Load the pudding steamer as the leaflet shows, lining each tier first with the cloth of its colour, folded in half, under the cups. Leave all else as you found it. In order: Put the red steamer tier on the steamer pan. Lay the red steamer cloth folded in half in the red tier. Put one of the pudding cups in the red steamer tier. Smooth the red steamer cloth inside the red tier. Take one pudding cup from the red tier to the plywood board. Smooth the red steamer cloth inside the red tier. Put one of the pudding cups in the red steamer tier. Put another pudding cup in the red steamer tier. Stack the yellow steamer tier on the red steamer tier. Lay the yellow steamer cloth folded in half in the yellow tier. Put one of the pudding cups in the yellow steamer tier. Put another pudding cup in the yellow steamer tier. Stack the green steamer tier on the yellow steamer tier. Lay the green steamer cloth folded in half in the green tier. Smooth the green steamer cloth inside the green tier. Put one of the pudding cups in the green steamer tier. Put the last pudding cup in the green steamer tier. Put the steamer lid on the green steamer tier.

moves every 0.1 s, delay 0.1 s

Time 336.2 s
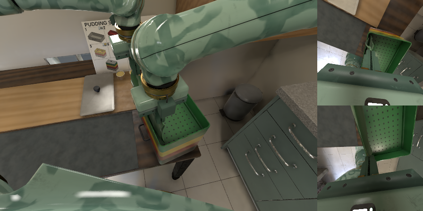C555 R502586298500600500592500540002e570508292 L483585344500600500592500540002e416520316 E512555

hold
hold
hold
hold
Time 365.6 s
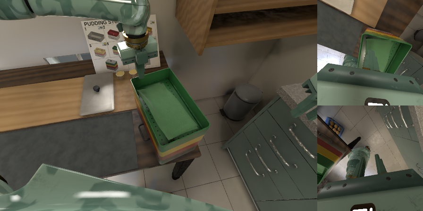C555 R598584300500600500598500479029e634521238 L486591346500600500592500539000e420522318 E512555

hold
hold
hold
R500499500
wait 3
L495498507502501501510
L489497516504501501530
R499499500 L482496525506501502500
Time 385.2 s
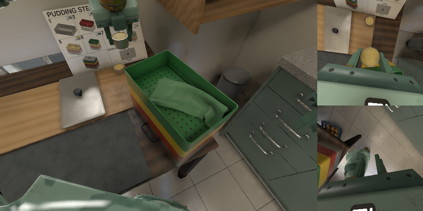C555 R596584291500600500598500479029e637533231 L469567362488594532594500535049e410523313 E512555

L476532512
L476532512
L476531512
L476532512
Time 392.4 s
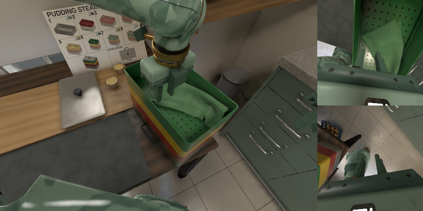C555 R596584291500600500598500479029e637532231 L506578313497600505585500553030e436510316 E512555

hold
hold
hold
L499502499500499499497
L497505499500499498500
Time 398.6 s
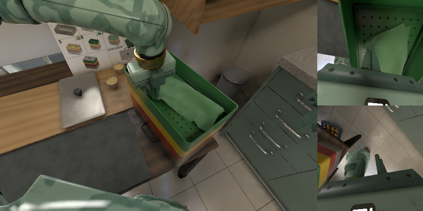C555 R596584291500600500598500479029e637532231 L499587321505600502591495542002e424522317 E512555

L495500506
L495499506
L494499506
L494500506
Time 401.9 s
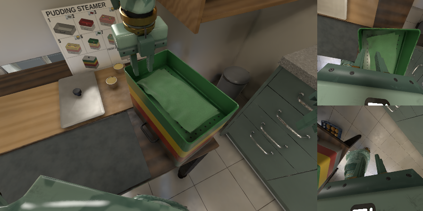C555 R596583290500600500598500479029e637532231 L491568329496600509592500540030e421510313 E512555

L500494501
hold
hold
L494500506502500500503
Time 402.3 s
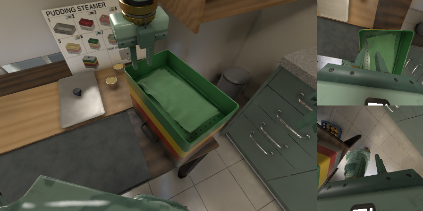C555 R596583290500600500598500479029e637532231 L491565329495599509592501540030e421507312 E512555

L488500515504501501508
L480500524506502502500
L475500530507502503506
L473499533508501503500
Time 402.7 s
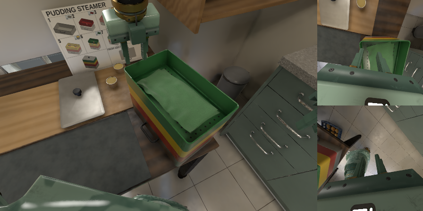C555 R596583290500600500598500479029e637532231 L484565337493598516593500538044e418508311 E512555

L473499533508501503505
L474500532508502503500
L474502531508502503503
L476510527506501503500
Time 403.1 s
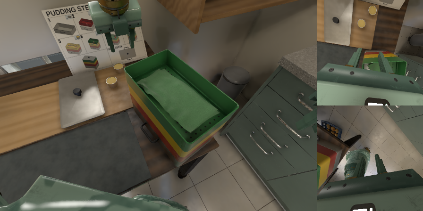C555 R596583290500600500598500479029e637532231 L472565352490596528593500536052e411512310 E512555

L477518522504501502503
L479525518
L480529515501500500503
L480531514
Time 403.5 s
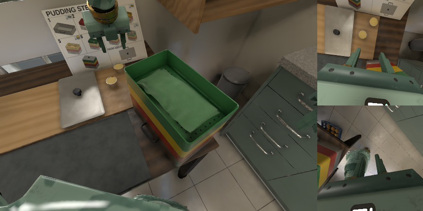C555 R596583290500600500598500479029e637532231 L462574362488594532594501535058e406520310 E512555

L480532514
L479531514
L479531514500500499505
L480531514
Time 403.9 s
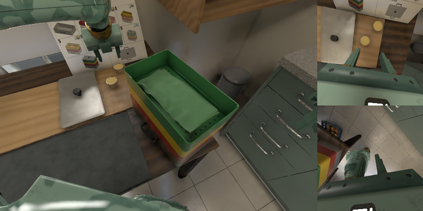C555 R596583290500600500598500479029e637532231 L453588368487594532594501535063e401529309 E512555

L482532513
L485533511
L488534509
L493533507
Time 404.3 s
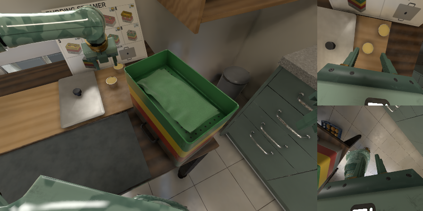C555 R596583290500600500598500479029e637532231 L445603374488594532594500535063e399537308 E512555

L497530504
L499523502
L500516501
L500508500
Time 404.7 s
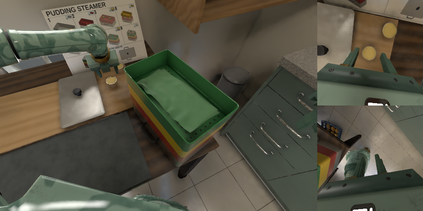C555 R596583290500600500598500479029e637532231 L444616376488594532594500535063e400544309 E512555

hold
hold
L500503499
L500507500
L500510500
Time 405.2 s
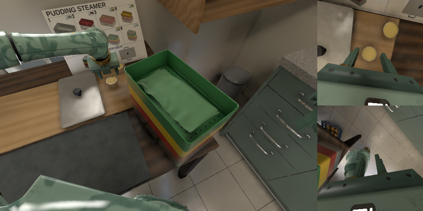C555 R596583290500600500598500479029e637532231 L444618376488594532594500535063e401545309 E512555

L500512500
L500514500
L500515500
L500513500
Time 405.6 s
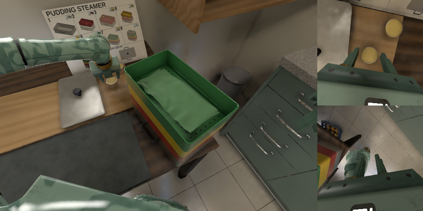C555 R596583290500600500598500479029e637532231 L444623376488594532594500535063e402548309 E512555

L501511500
L501508500
L500506499
L499503499
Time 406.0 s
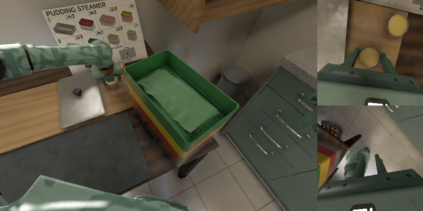C555 R596583290500600500598500479029e637532231 L444628376488594532594500535063e403551309 E512555

hold
hold
L500499500500500500490
hold
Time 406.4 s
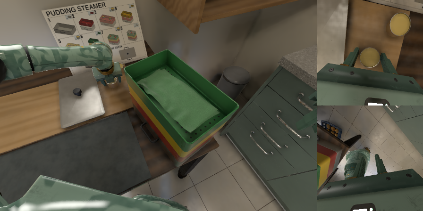C555 R596583290500600500598500479029e637532231 L444629376488594532594500535063e403551309 E512555

hold
hold
L500499499500500500488
hold
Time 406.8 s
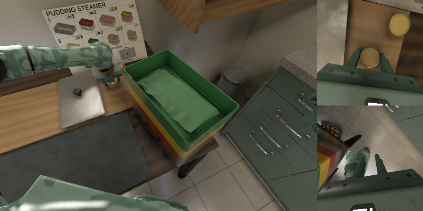C555 R596583290500600500598500479029e637532231 L444629376488594532594500535053e404551309 E512555

L500500500
hold
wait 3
L500490499
L500480499
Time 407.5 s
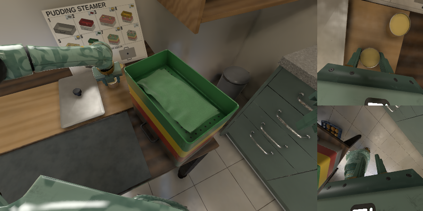C555 R596583290500600500598500479029e637532231 L444629376488594532594500535050e404551309 E512555

L501468499
L502460498
L503458497
L507458496e499478500
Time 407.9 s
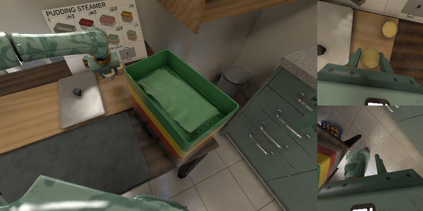C555 R596583290500600500598500479029e637532231 L444614376488594532594500535050e401545309 E512555

L513460495
L518462493
L521464492
L522464493
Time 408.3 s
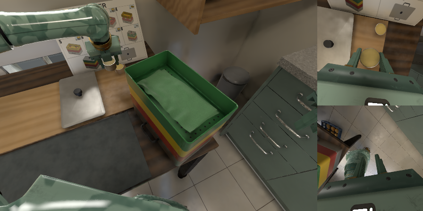C555 R596584291500600500598500479029e637532231 L451598374488594532594500535050e401538310 E512555

L522463492
L523463491
L523464492
L523464492
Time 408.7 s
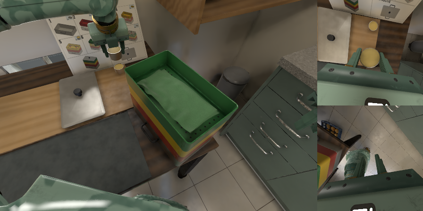C555 R596584291500600500598500479029e637532231 L461582370488594532594500535050e406529312 E512555

L522464492
L522465491
L524471487500501501500
L525478482
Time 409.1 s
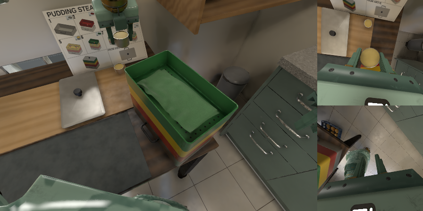C555 R596584291500600500598500479029e637532231 L471567366488594532594500535050e413520313 E512555

L527488476500502500500
L528496471500503499500
L528499469500504500500
L529499468500504500500
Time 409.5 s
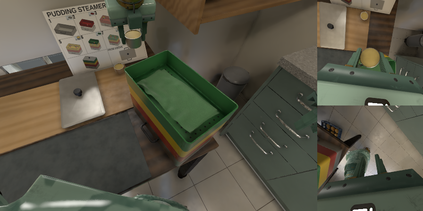C555 R596584291500600500598500479029e637532231 L483562355489594533595500531050e420513313 E512555

L529499468500503500500
L529500468499503500500
L529500468499504500500
L529500468500504500500
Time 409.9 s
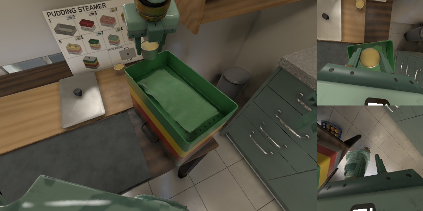C555 R596584291500600500598500479029e637532231 L497562341490594533597501526050e428508314 E512555

L529499468500503499500
L529499468500503499500
L529499468500504500500
L528499469500504500500e529494496
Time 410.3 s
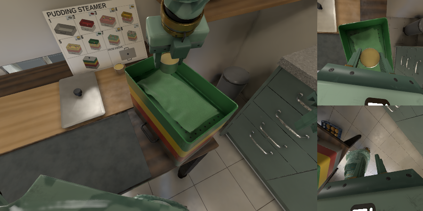C555 R596584291500600500598500479029e637532231 L510562326493594534598500521050e440502312 E512555

L528500469499503500500e529497496
L527503471499503500500
L521511477500503499500
L514520484
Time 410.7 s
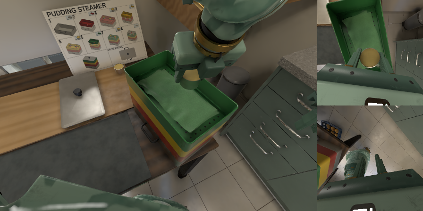C555 R596584291500600500598500479029e637532231 L522564313494594534599501516050e454500310 E512555

L506528492500501500500
L501530498
L500525499
L499518499
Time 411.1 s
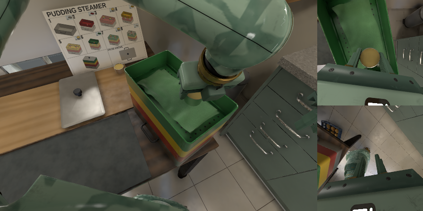C555 R596584290500600500598500479029e637532231 L525576310494594534599501515050e460505311 E512555

L499513499
L500510500e500509504
L500508500e500510504
L500507499e500507503
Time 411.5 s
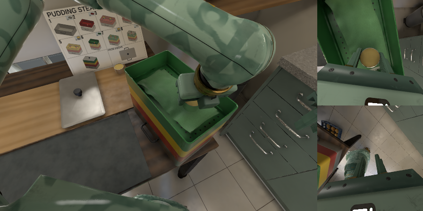C555 R596584291500600500598500479029e637533231 L525582311494594534599501515050e461510313 E512555

L500504499e500502501
hold
hold
L499500500
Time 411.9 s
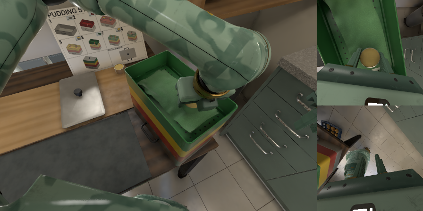C555 R596584291500600500598500479029e637533232 L525584311495594534599500515050e461512314 E512555

hold
hold
L500500499
L500501500
L500502500
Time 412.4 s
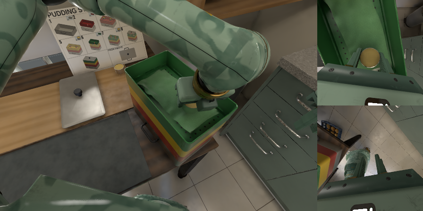C555 R596584291500600500598500479029e637533231 L525584311494594534599501515050e461512314 E512555

L500503499
L500503499
L499503500
L499502500
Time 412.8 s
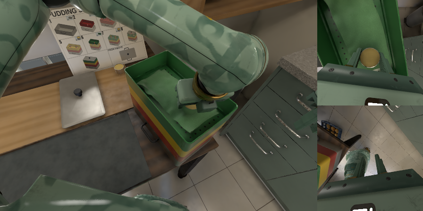C555 R596584291500600500598500479029e637533231 L525585311494594534599501515050e462513314 E512555

L500501499
L500500499
hold
hold
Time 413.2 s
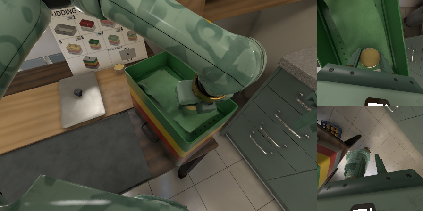C555 R596584291500600500598500479029e637533231 L525586311494594534599501515050e462513314 E512555

L499500500500500500510
L500500500500500500504
L500500499500500500506
hold
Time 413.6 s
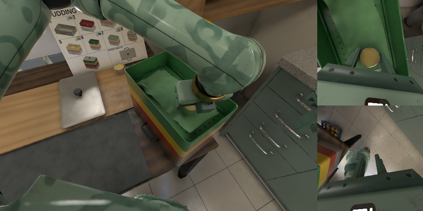C555 R596584291500600500598500479029e637533231 L525586311494594534599501515054e462513314 E512555

hold
hold
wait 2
L500494500
L500484500
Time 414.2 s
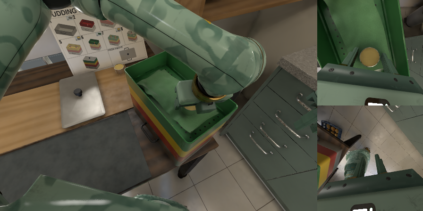C555 R596584291500600500598500479029e637533231 L525586311494594534599501515066e462513314 E512555

L500471500
L500459499
L496458503e487478493
L490465509500499500500
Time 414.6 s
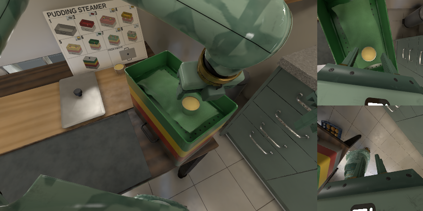C555 R596584291500600500598500479029e637533231 L525572311495594534599500515066e460505311 E512555

L483478519500498500500
L474490528500497500500
L468497533500496500500
L467500535500496500500
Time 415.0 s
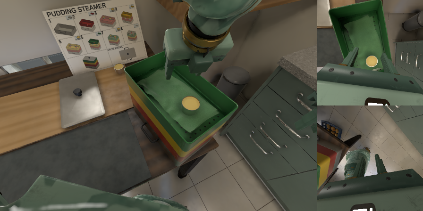C555 R596584291500600500598500479029e637532231 L515563320494594534598500518066e449501311 E512555

L467501535500496500500e468513506
L467500535500496501500e469514505
L467500535500496501500
L467500534501496500500
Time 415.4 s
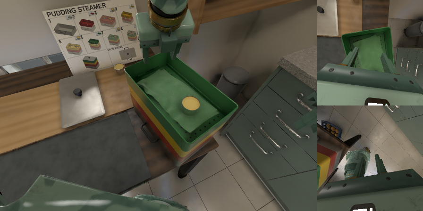C555 R596584291500600500598500479029e637533231 L501564337492594533597500524066e434506314 E512555

L467500534501496500500
L467500535500496500500
L467500535500496500497
L467500535501496500500
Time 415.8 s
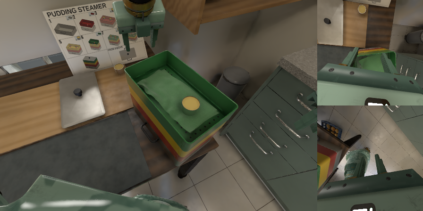C555 R596584291500600500598500479029e637533231 L486564352490594532595500530066e423511314 E512555

L469503534501496500500
L471510533500497500500
L475518531
L478527530501499501500
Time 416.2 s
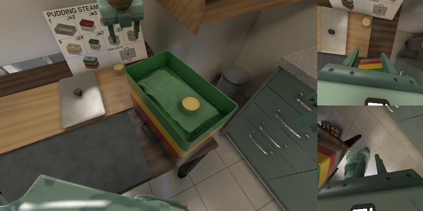C555 R596584291500600500598500479029e637533231 L472567368488594531594500534063e416517314 E512555

L480531528
L481532528
L481533528501500499500
L481533528
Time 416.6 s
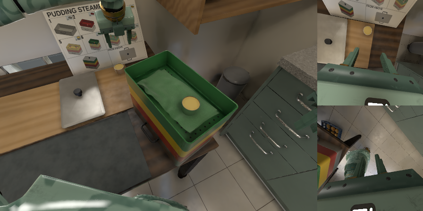C555 R596584291500600500598500479029e637533231 L463581381487594531594501535063e415527315 E512555

L480533528
L481533528
L483534527
L485535525
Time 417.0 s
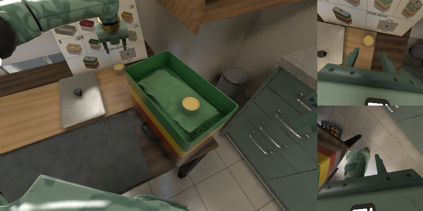C555 R596584291500600500598500479029e637533231 L453597393488594531594501535063e417537317 E512555

L488536519
L493535512
L497531508
L500524505
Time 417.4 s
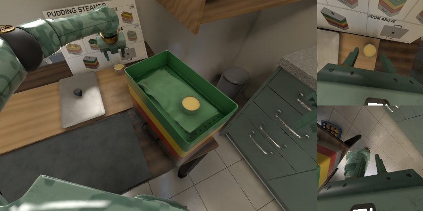C555 R596584291500600500598500479029e637532231 L448612401487594531594501535063e424547318 E512555

L501514502
L502505500
L501500500
hold
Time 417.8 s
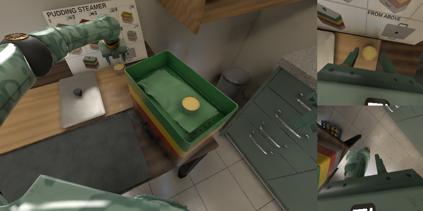C555 R596584291500600500598500479029e637533231 L448618402488594532594500535063e427551318 E512555

hold
hold
hold
L501499500
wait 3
L500503500
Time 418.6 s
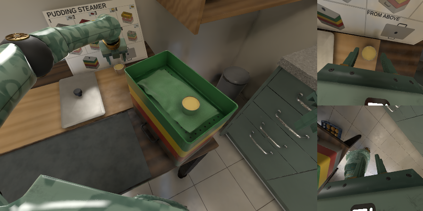C555 R596584291500600500598500479029e637533231 L448618402488594532594500535063e428551318 E512555

L500507500
L500511500
L500513500
L499514500
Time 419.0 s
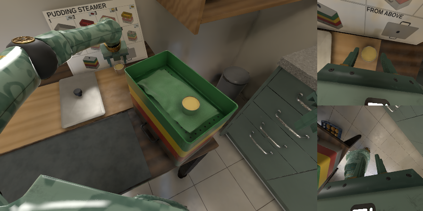C555 R596584291500600500598500479029e637533231 L448622402488594532594500535063e429553318 E512555

L500514500
L500513500
L499511500
L500509500
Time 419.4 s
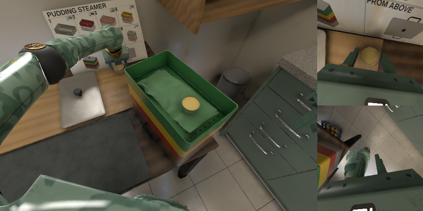C555 R596584291500600500598500479029e637532231 L448628402488594532594500535063e433556318 E512555

L500506500
hold
hold
L500500500500500500489
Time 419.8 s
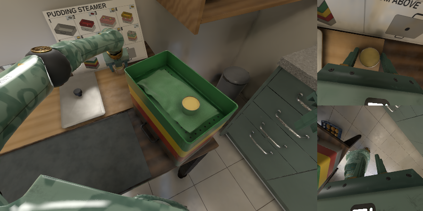C555 R596584291500600500598500479029e637533231 L448630402488594532594500535063e435558318 E512555

hold
hold
L500499499
L500499499500500500489
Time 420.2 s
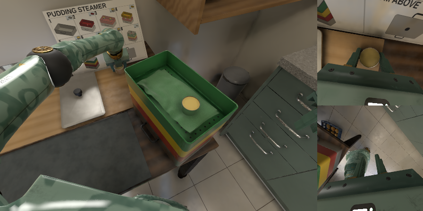C555 R596584291500600500598500479029e637533231 L448630402488594532594500535052e436558318 E512555

hold
hold
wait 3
L500490499
L500480499
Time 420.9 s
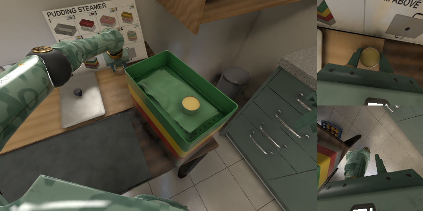C555 R596584291500600500598500479029e637533231 L448630402488594532594500535050e435558318 E512555

L500468498
L501461497e480476501
L502458495
L504460492
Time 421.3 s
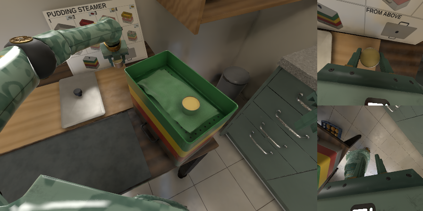C555 R596584291500600500598500479029e637532231 L449618402488594533594500535050e428551318 E512555

L508463486
L512466480
L515467477
L515468475
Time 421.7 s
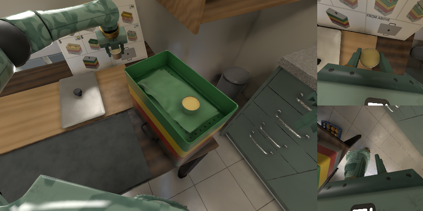C555 R596584291500600500598500479029e637532231 L452601396488594533594500535050e419542317 E512555

L516469474
L516469475e495479498
L516469475e497478498
L516469475
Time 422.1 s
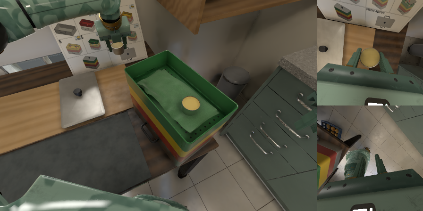C555 R596584291500600500598500479029e637532231 L459587385488594533594500535050e414533316 E512555

L516469475
L516468475
L517468475
L517470475
